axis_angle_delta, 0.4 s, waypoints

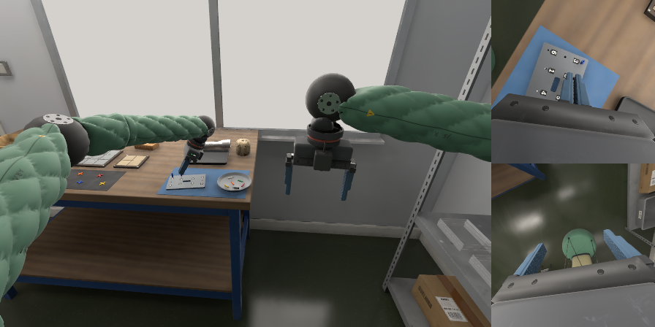R 639 -49 229, 0 0 -100, 0 -100 0, 110. L 974 442 40, -21 45 -87, 91 42 0, 4. Camera 156 18 550, 86 17 -47, 19 -98 0

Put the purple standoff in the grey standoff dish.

right position: -0.1 0.0 0.1
left position: -0.1 0.2 0.0; gripper: 0.0
